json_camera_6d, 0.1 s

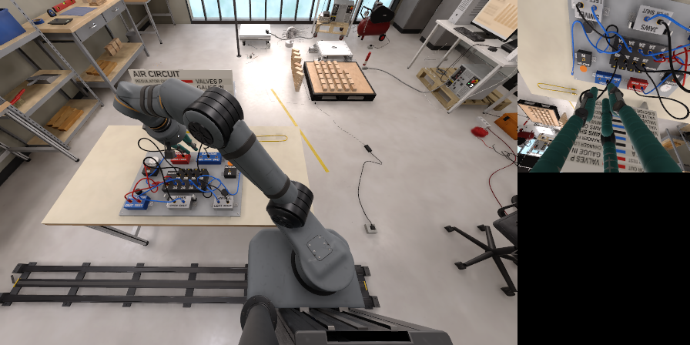R -278 -100 702, 6 24 97, -60 78 -16, 24. Base. Head 0 57. Camera 840, 0 -54 -84
{"arm": {"position": [-0.278, -0.100, 0.702], "rotation": [0.796, 0.576, -0.187, -0.603, 0.782, -0.157], "gripper": 0.024}, "base": [0.000, 0.000, 0.000], "head": [-0.002, 0.998]}

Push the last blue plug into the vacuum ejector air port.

{"arm": {"position": [-0.256, -0.119, 0.717], "rotation": [0.568, 0.780, -0.262, -0.822, 0.552, -0.139], "gripper": 0.024}, "base": [0.000, 0.000, 0.000], "head": [-0.002, 0.998]}
